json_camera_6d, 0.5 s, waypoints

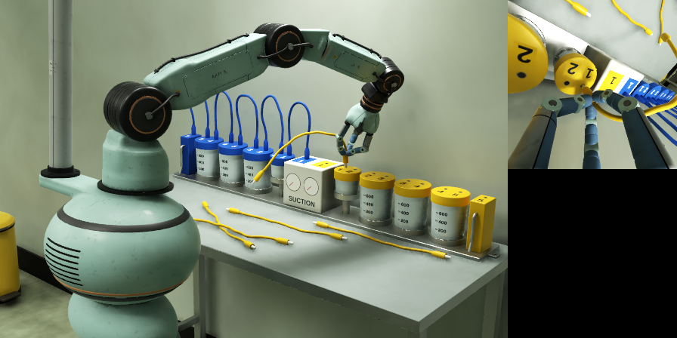R 261 -51 1991, -34 77 54, -62 -61 49, 4, tips 0 -9 142, 11 2 146, -10 3 146. Base. Camera 676, 0 -96 -27
{"arm": {"position": [0.261, -0.051, 1.991], "rotation": [-0.707, 0.167, -0.687, -0.621, -0.612, 0.490], "gripper": 0.004, "thumb": [0.000, -0.009, 0.142], "index": [0.011, 0.002, 0.146], "middle": [-0.010, 0.003, 0.146]}, "base": [0.000, 0.000, 0.000]}

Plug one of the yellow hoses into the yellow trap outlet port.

{"arm": {"position": [0.260, -0.048, 1.996], "rotation": [-0.707, 0.167, -0.687, -0.620, -0.613, 0.490], "gripper": 0.011, "thumb": [0.000, 0.002, 0.136], "index": [-0.016, -0.009, 0.127], "middle": [0.016, -0.009, 0.127]}, "base": [0.000, 0.000, 0.000]}
